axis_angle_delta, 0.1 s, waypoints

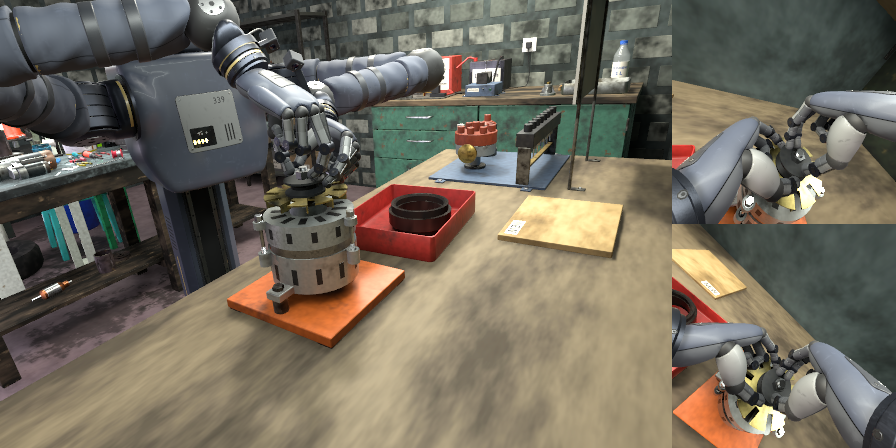R 514 -37 205, 0 -1 -100, 91 42 -1, 27, tips 15 25 124, 24 68 125, 6 68 126, -10 40 66, -22 39 59. L 509 -20 185, 30 -81 -50, -94 -34 0, 30, tips 15 -16 124, 15 -77 125, 6 -45 63, -10 -42 56, -22 -42 51. Camera 1002 -344 345, -75 55 -37, 62 78 -9

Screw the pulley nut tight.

right position: 0.1 0.1 0.0; rotation: 0.03 -0.01 1.00 31.8; gripper: 2.7; thumb: 0.0 0.0 0.0; index: 0.0 0.1 0.0; middle: 0.1 0.0 0.0; ring: 0.0 0.0 0.0; little: 0.1 0.1 0.0
left position: 0.0 0.1 0.0; rotation: -0.72 0.20 -0.66 0.1; gripper: 1.5; thumb: 0.2 -2.6 -0.6; index: 0.4 2.7 -0.7; middle: 0.0 0.1 0.1; ring: 0.0 0.1 0.1; little: 0.1 0.1 0.0
